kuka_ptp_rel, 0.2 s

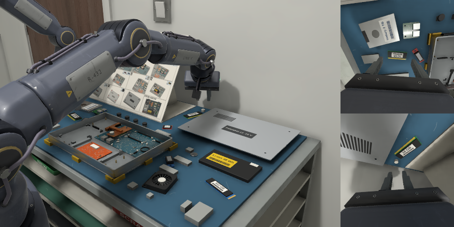R joints -12 78 -27 30 30 43 142, 806 -71 65, 53 30 -79, -50 87 0, 27. L joints -4 36 -11 96 -18 48 -4, 491 253 61, 0 0 -100, -19 -98 0, 80. Torso joints 529. Base. Camera -39 -652 431, 70 61 -39, 65 -76 -2

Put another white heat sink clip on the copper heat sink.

R: PTP_REL {A1 0.19, A2 0.38, A3 0.06, A4 -0.32, A5 0.03, A6 -0.09, A7 -0.06}
